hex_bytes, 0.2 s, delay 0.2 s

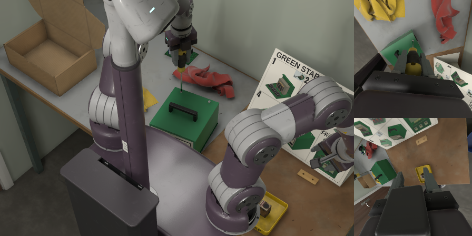R 412 1214 898, -15 87 47, 56 47 -68, 54. L 10 1219 1312, 0 100 1, 92 -1 40, 33. Base. Camera 2313, 0 76 65, 100 0 0

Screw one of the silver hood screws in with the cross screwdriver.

8008008008008008006DC8097ED7F880881725DFFF800800800
